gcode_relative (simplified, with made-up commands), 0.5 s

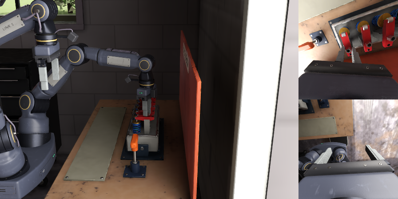R 309 -276 437, 0 0 -100, 0 -100 0, 110. L 603 107 188, 0 0 -100, 38 92 0, 22. Base. Camera 672 -1368 738, -4 95 -32, 100 4 -1

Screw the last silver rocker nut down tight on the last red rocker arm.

T2 G91 G1 X0.3 Y0.1 Z-0.6 A0.0 B0.0 C-2.4 S0.0
